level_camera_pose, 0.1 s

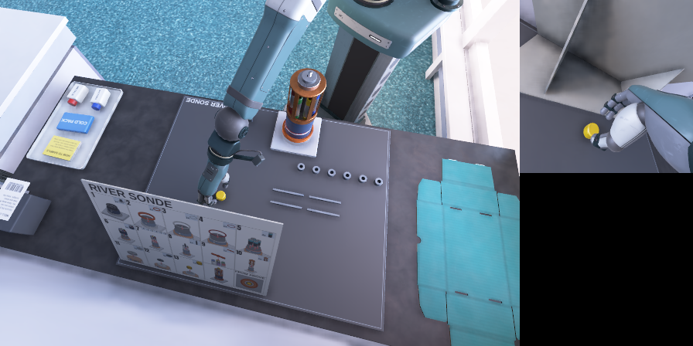R -136 670 201, 0 100 0, -65 0 -76, 39, tips 15 20 124, 24 74 125, 7 74 125. Base. Camera 732, -2 93 36, 100 2 0
R466667300500600500435500424039t500500500i500500500m500500500 B500500500

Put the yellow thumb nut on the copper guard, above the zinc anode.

R466670301500600500435500424039
